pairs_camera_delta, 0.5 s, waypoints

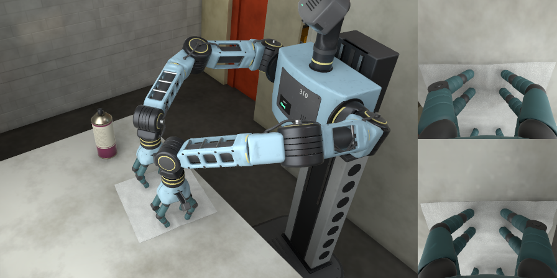R -170 117 1183, -3 79 62, 89 -26 38, 43, tips 19 -30 131, 19 30 131, -19 30 131, -19 -30 131. L -95 210 1068, -3 78 62, -89 26 -37, 44, tips 18 30 131, 19 -30 131, -19 -30 131, -19 30 131. Camera 847, 3 -78 -62

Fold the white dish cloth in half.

R: position x=+0 y=+3 z=+2 grip=-11 thumb thumb_x=+0 thumb_y=+6 thumb_z=-2 index index_x=+0 index_y=-9 index_z=-2 middle middle_x=+0 middle_y=-9 middle_z=-2 ring ring_x=+0 ring_y=+9 ring_z=-2 | L: position x=+0 y=+2 z=+1 rotation rx=+0.0 ry=-0.1 rz=+0.0 grip=-10 thumb thumb_x=+0 thumb_y=-6 thumb_z=-1 index index_x=+0 index_y=+9 index_z=-2 middle middle_x=+0 middle_y=+9 middle_z=-2 ring ring_x=+0 ring_y=-9 ring_z=-2
